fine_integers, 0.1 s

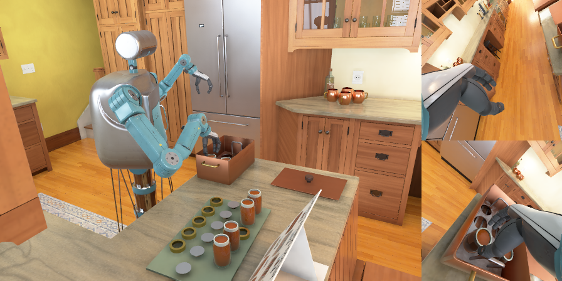R 366 -27 123, 0 0 -100, 63 78 0, 57, tips 15 11 125, 23 83 126, 6 82 126. L 326 474 322, 0 0 -100, -99 -15 0, 44, tips 15 -18 124, 24 -76 125, 6 -76 126. Base. Camera 408 -1462 735, -3 93 -36, 100 1 -5
36567,-2737,12275,-10430,-29610,0,5660,1478,1085,12465,2347,8254,12566,627,8237,12591,32597,47400,32246,23791,-20515,-4,4364,1515,-1756,12418,2425,-7630,12545,595,-7609,12553,0,0,0

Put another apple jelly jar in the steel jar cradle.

37300,-4322,16475,-10688,-29518,0,5956,1478,885,12465,2347,8454,12566,627,8537,12591,32599,47398,32251,23765,-20546,-9,4378,1526,-1734,12419,2423,-7636,12544,593,-7613,12550,-11,11,1
